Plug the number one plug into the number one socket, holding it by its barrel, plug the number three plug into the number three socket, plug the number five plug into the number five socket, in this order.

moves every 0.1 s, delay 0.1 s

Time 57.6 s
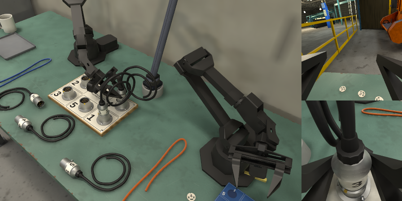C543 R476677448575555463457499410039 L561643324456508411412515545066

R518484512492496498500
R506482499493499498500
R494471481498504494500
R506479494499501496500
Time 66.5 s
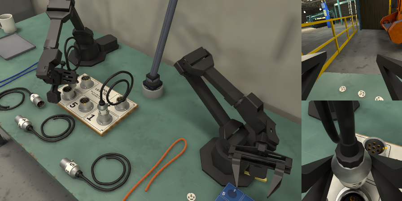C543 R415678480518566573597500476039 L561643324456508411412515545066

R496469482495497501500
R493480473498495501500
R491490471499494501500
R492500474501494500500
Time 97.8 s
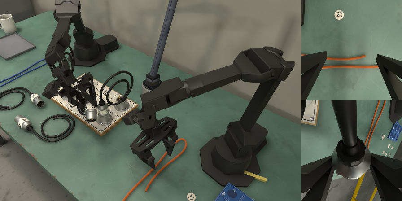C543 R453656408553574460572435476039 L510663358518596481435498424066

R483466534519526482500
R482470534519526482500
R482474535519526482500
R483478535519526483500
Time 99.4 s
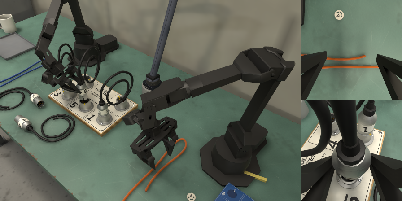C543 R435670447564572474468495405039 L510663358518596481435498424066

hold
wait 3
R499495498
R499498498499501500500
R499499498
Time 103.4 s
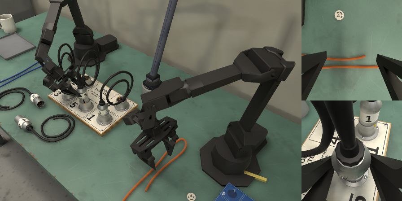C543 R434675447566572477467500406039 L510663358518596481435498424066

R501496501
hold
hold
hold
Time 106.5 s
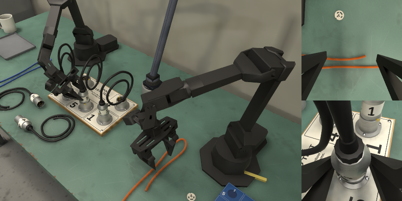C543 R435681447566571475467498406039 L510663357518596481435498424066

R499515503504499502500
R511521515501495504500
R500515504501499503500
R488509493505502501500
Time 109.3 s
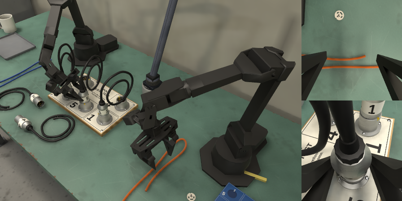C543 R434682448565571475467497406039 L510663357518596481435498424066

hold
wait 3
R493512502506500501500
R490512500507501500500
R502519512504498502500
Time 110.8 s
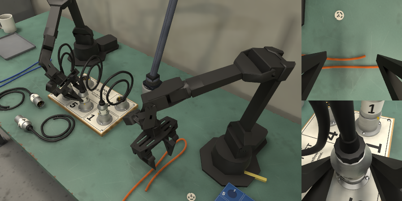C543 R434682447566571475466498406039 L510663357518596481435498424066

R509522524502494504500
R506520519501496504500
R499515511504498503500
R497514509507498502500
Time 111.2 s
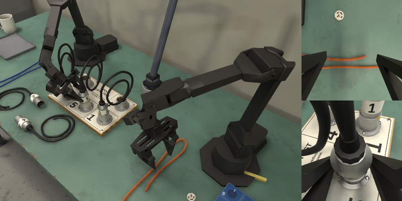C543 R434682448565571473466496406039 L510662357518596481435498424066

R497514508
hold
hold
R499496503500499501500
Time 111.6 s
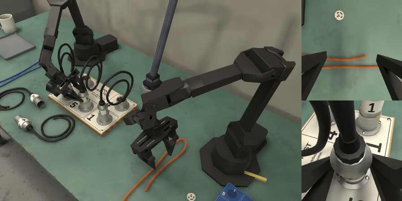C543 R434683447566571474466497406039 L510662357518596481435498424066

R501482498495500500500
R501484498496500500500
R502490499497500500500
R502492499
hold
R502492499498500500500
hold
hold
R502492499498500500513
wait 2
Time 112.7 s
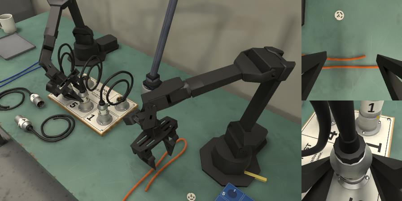C543 R435682447566571474466498406045 L510662357518596481435498424066

hold
hold
hold
R497482498497501503500
R494472498497501506500
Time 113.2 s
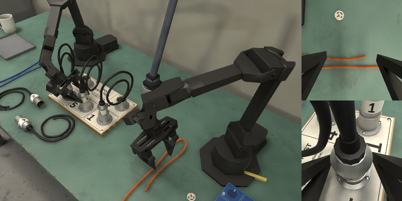C543 R434683448565571475466498406052 L510662357518596481435498424066

R492464499498499511500
R492459498499495515500
R492465498501490518500
R490473497503485521500
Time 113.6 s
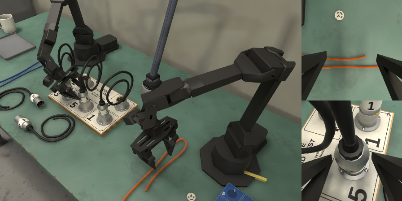C543 R432678449556580480469499405052 L510662357518596481435498424066

R487475493503480522500
R485476490502476522500
R483483488501474519500
R481488487500473516514
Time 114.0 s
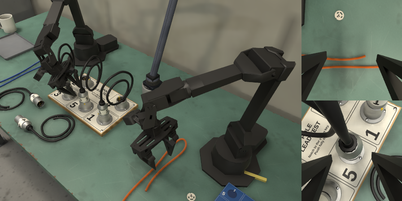C543 R427672447539592495492498400052 L510662357518596481435498424066

R479492485499474511500
R476495483499478508500
R473492479499485504500
R470488476
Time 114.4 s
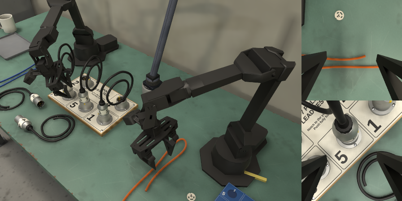C543 R421671442530595504518498402066 L510662357518596481435498424066

R470483476
R474481480
R482483486
hold
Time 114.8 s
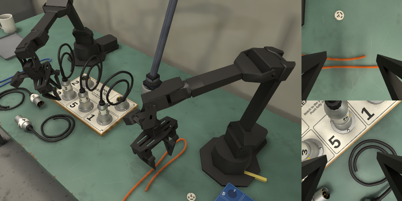C543 R413667437530595505520499402066 L510662357518596481435498424066

hold
hold
hold
hold
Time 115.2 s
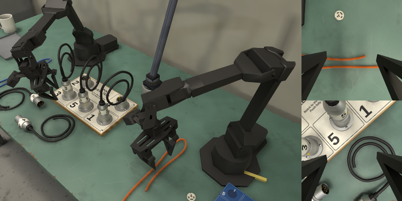C543 R412666436530595505520499402066 L510662357518596481435498424066

hold
hold
hold
hold
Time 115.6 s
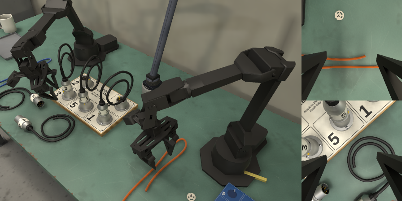C543 R412666436530595505520499402066 L510662357518596481435498424066

hold
hold
hold
hold
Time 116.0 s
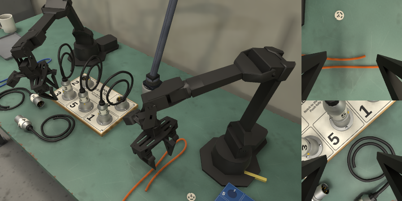C543 R412666436530595505520499402066 L510662357518596481435498424066

done
